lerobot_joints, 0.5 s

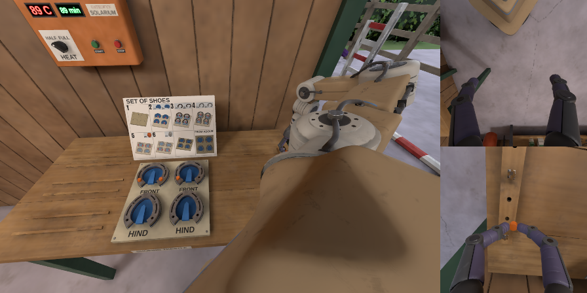R joints 79 111 -105 85 -64 7 22, 89 -682 71, 1 0 -100, 74 68 1, 11, tips 0 -15 145, 0 13 145. L joints 101 49 -118 124 -69 -6 111, 306 313 97, 0 0 -100, -63 77 0, 126, tips 0 74 147, 0 -73 147. Torso joints 538. Base. Head -56 44. Camera 62 -70 611, 40 -60 -70, -83 -56 0
{"right_j1.pos": 78.5, "right_j2.pos": 110.9, "right_j3.pos": -105.0, "right_j4.pos": 84.6, "right_j5.pos": -63.7, "right_j6.pos": 6.9, "right_j7.pos": 22.0, "right_grip.pos": 9, "right_thumb_x.pos": 0.0, "right_thumb_y.pos": -14.8, "right_thumb_z.pos": 145.2, "right_index_x.pos": 0.0, "right_index_y.pos": 13.2, "right_index_z.pos": 145.4, "left_j1.pos": 101.2, "left_j2.pos": 49.2, "left_j3.pos": -118.4, "left_j4.pos": 123.5, "left_j5.pos": -69.1, "left_j6.pos": -5.6, "left_j7.pos": 111.0, "left_grip.pos": 100, "left_thumb_x.pos": 0.0, "left_thumb_y.pos": 74.1, "left_thumb_z.pos": 146.6, "left_index_x.pos": 0.0, "left_index_y.pos": -73.0, "left_index_z.pos": 146.8, "t1.pos": 537.8, "forward.pos": 0.0, "left.pos": 0.0, "turn_left.pos": 0.0, "pan.pos": -56.3, "tilt.pos": 44.2}

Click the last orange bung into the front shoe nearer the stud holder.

{"right_j1.pos": 76.3, "right_j2.pos": 104.2, "right_j3.pos": -96.6, "right_j4.pos": 107.9, "right_j5.pos": -68.8, "right_j6.pos": -3.0, "right_j7.pos": 8.7, "right_grip.pos": 0, "right_thumb_x.pos": 0.0, "right_thumb_y.pos": -12.1, "right_thumb_z.pos": 144.3, "right_index_x.pos": 0.0, "right_index_y.pos": 10.0, "right_index_z.pos": 144.2, "left_j1.pos": 101.3, "left_j2.pos": 49.2, "left_j3.pos": -118.4, "left_j4.pos": 123.6, "left_j5.pos": -69.2, "left_j6.pos": -5.5, "left_j7.pos": 111.1, "left_grip.pos": 100, "left_thumb_x.pos": 0.0, "left_thumb_y.pos": 74.0, "left_thumb_z.pos": 146.6, "left_index_x.pos": 0.0, "left_index_y.pos": -72.6, "left_index_z.pos": 146.9, "t1.pos": 537.4, "forward.pos": -0.1, "left.pos": -0.2, "turn_left.pos": 0.0, "pan.pos": -56.3, "tilt.pos": 44.2}
